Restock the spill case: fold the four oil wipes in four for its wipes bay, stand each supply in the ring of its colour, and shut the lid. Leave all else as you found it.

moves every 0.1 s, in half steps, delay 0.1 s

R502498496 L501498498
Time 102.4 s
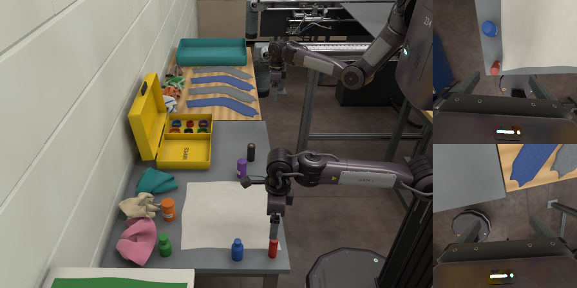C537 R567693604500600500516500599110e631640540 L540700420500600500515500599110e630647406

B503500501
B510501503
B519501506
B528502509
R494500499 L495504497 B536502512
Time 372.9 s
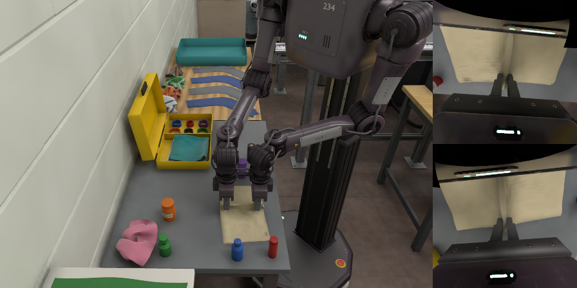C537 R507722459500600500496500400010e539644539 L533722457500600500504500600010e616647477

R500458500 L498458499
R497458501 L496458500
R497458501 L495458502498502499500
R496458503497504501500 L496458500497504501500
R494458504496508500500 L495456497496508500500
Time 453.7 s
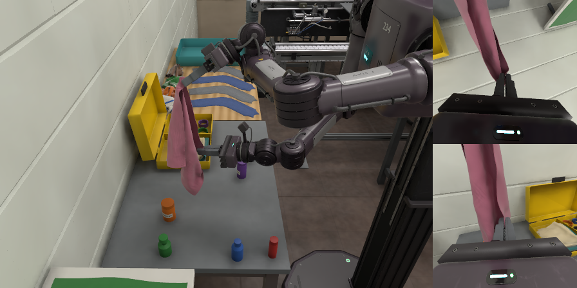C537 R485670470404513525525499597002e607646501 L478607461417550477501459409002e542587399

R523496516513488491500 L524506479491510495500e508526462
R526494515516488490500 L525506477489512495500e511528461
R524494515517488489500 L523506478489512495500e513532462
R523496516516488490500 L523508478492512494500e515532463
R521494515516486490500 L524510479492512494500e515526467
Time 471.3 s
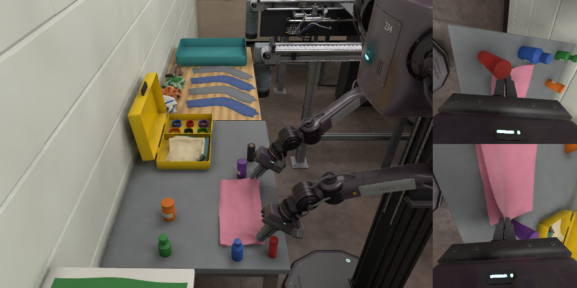C537 R533723495445584502416445504004e640643526 L532723424446584502416446503003e643642407

R538464497 L538464506
R541458494501498498503 L539458511500502500505
R527460491503496495500 L529460513498506495500
R507468490503492490503 L516468517494512490503
R493472487503488486500 L507474517492516485500e486508484
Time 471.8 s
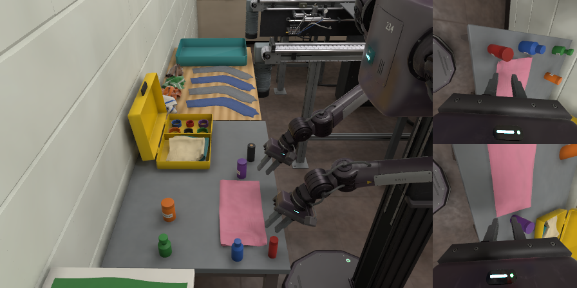C537 R542713494448585502415448501031e647640530 L541713426448585503415448507031e652638406

R486474484505488482503 L504476518491520482503e476514481
R483476480507488481500 L506478519490520484500e471516483
R483478480506486483503 L508480520490520484503e464518479
R483480480505486482500 L508480520491520482500e453520474
R483484480505486482503 L506484519491520482503
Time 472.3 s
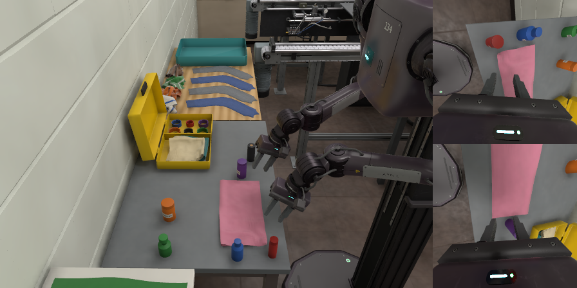C537 R537707489462593501408463488037e638643529 L542707432462593503411463527037e645642402

R482488482505486482500 L505490516490520484500
R486492484504488484500 L507492513492522485500
R489494486504490488500 L506494510494524490500
R491496487503490495500 L504496509494526495500
R492496485502490496500 L503498511495528497500
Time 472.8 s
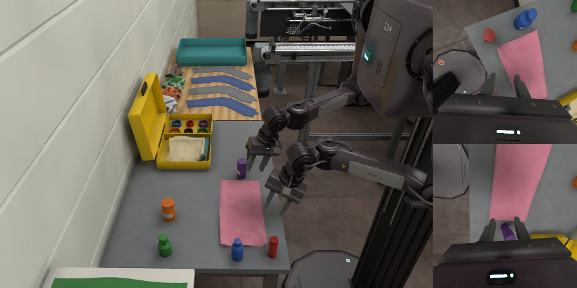C537 R533704485475597501406476477040e628646524 L543704436474597502415476546040e633645394

R491496487500490496503 L503498511497528496503
R490496488500490496500 L503496511497528496500
R490498488501492498504 L503496511496528498504
R490498488501492498500 L502498510496526498500
R490496488502490496504 L502496510496526498505
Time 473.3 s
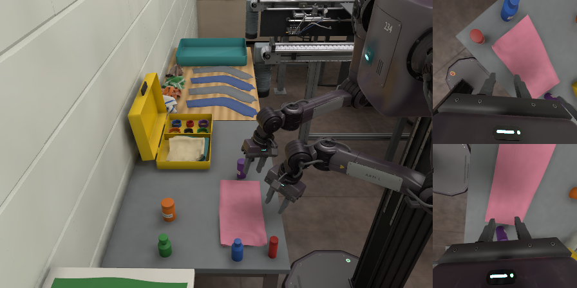C537 R530704481479598500408480467044e623647520 L544704439478598505431481570044e631646392

R490496488502490496500 L503496508496528498500
R491498487500490496500 L503498508497528496500
R492498489500492496500 L504498509497528496500
R492496489502492496500 L504498509496528498500
R492496489501490498500 L503498508496528498500
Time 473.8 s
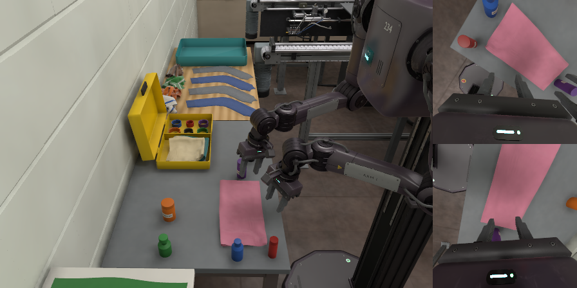C537 R527703478483599499410484458046e619648517 L544703441483598507452486587046e630646392

R492498489499490497503 L503498508496528498504
R492498489500490496500 L503496508496526498500
R492496489502490496504 L503496508497526496505
R493498492502492496500 L503498508497528496500
R494498490502492496500 L503498508496528498500
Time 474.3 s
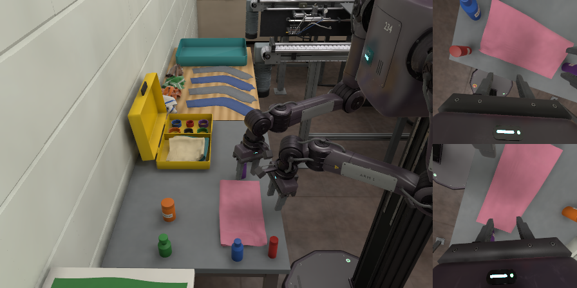C537 R524703475487599498414488450050e614648513 L544703444487599507476490597051e628646393

R494498490502490496500 L502498505496528498500
R494498490500490496503 L503498504496528498500
R496498491500492496500 L503498504496526498500
R496498491501492498500 L502498505495526497503
R495496493501490498500 L502498505495528497500
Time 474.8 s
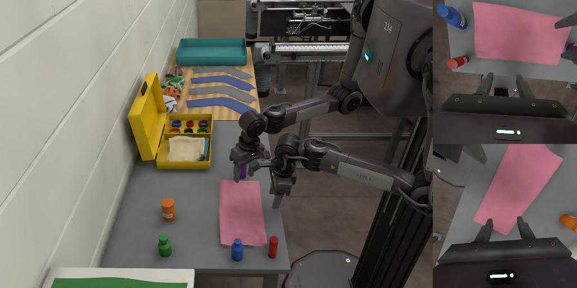C537 R522703472491600498418491443053e610647510 L544703445491599507502494600051e626647394

R496498494502490496500 L502498505497528496504
R497498492500490496500 L503500504497528496500
R496498494500490496503 L503498504496528498506
R496498494502492496500 L501498503496528498500
R496498494502492496504 L501498503496526498500
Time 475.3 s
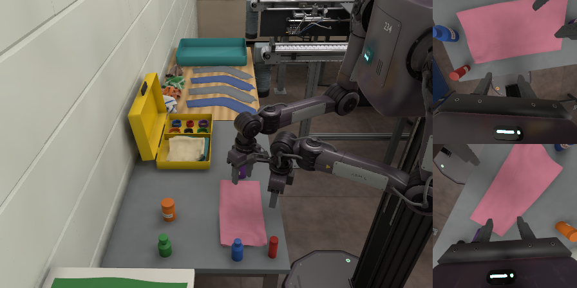C537 R520703470495600499424495435053e607647508 L544703446495600505529497596057e624647395

R498498495502490496500 L501498503496526498500
R500498496502490496500 L501500503496528498500
R500498496499490497500 L502500501497528496500
R500500496499492497500 L502498501497526496503
R502500496502492496500 L500498500496524498500
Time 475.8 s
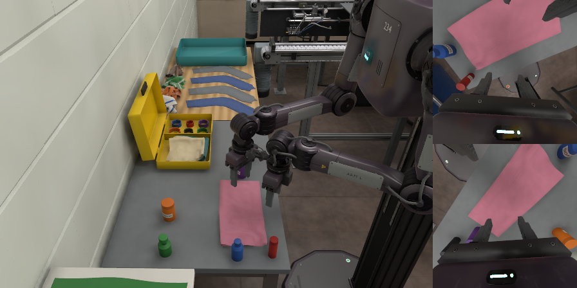C537 R519703469498600499430498428057e604646506 L544703447499600502553499585057e622647397

R502498496502492496503 L500498500496522498500
L502498501496516498500
R503498499500498500500 L502498501498510499500
R503498499500498500500 L502500501500506500500
hold
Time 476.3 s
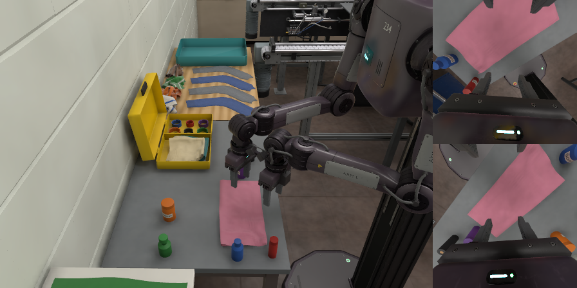C537 R519703468500600500434500425060e602646505 L544703447500600500566500575060e620648397

R502500501
hold
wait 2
B500498503
L503498499 B501492511
B503482523
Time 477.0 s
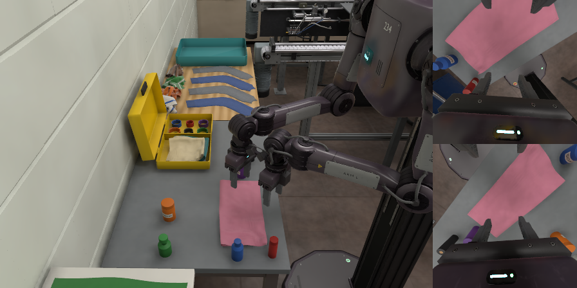C537 R519703468500600500434500425060e602645505 L544703447500600500566500575060e620648398

B505473536
B507465547
B508458555
B509452563
B511449569
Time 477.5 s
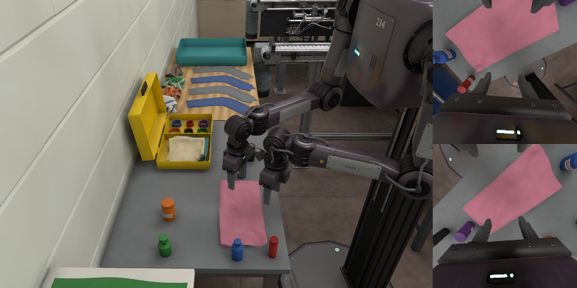C537 R516703467500600500444500417060e592645515 L543703449500600500556500583060e625648412

B512446573
B512444575
B512444575
B512446573
R502498501 B511450568
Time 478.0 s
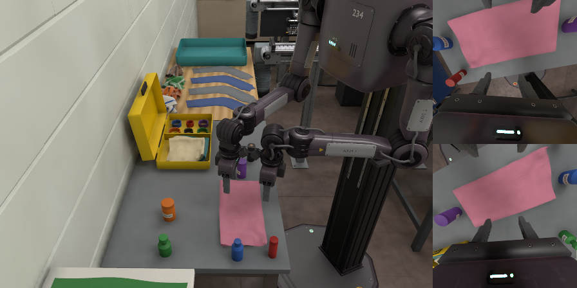C537 R509703463500600500471500404060e569645531 L540703454500600500529500596060e630648441

B509455562
B508460554
B506467544
B504476532
B503485521
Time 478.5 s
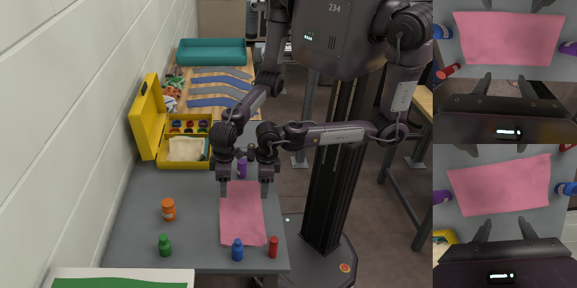C537 R505703459500600500494500400060e548645538 L537703457500600500506500600060e628648464

B501493509
hold
hold
hold
hold
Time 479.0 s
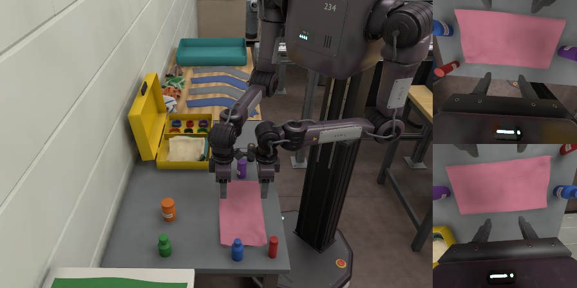C537 R505703457500600500497500400060e545645539 L537703457500600500503500600060e627648468

hold
hold
hold
hold
R503506504 L498506504
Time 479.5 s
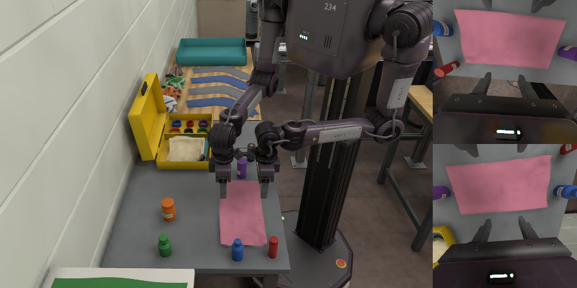C537 R504703458500600500497500400060e545645539 L537703457500600500503500600060e627648468

R503514508 L495514506
R505522512500502500500 L491522509
R505528512 L487528512500502500500
R504530509 L488530510
R505530507500502500500 L493530505499502502500
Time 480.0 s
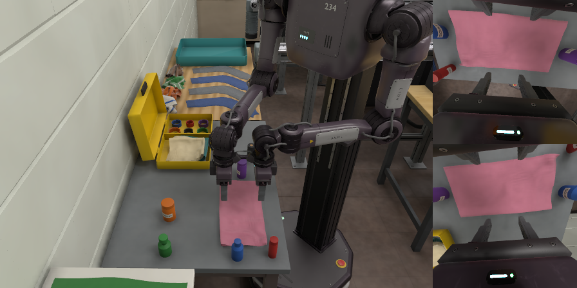C537 R505708459500600500496500400060e545646541 L535708458501600500503500600060e625648467

R504530505 L495532502
R505532503 L497532501
R504528502 L497528501
R504524502 L499524502
R504518502 L499518502
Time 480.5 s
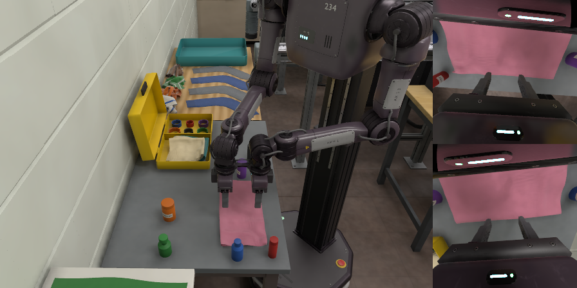C537 R506716460500600500496500400060e544646541 L533716459500600500504500600060e622648466

R502512501 L501512503
R502506501
L502500501
hold
L502500501
hold
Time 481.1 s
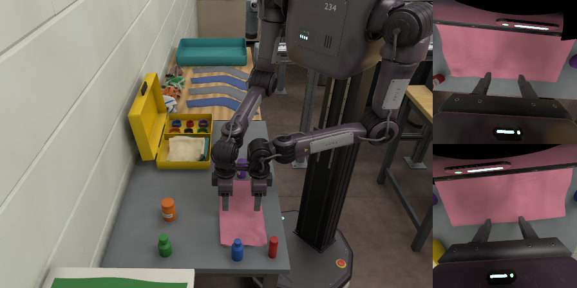C537 R506720460500600500496500400060e544646540 L533720459500600500504500600060e622648466

R502504501 L502506501
R502512501 L502512501
R501518503 L502518501
R503522504 L502522501
R502522501 L501522503
